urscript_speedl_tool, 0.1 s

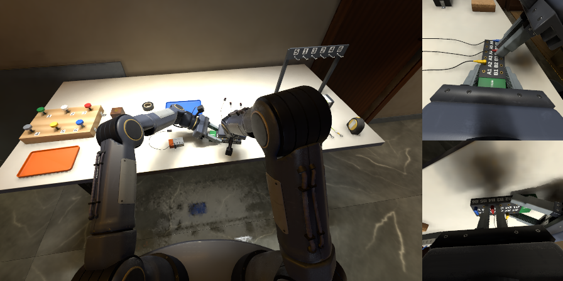R 90 596 535, 6 86 50, -99 0 12, 14. L 38 615 560, 86 50 -10, -12 0 -99, 55. Camera 632, 0 76 65, 100 0 0

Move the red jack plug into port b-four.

speedl(in_tool([0.000, -0.005, -0.006, 0.00, 0.00, 0.00]), a=5) # right
rq_move(205) # right
speedl(in_tool([0.000, 0.000, 0.000, 0.00, 0.00, 0.00]), a=5) # left
rq_move(151) # left
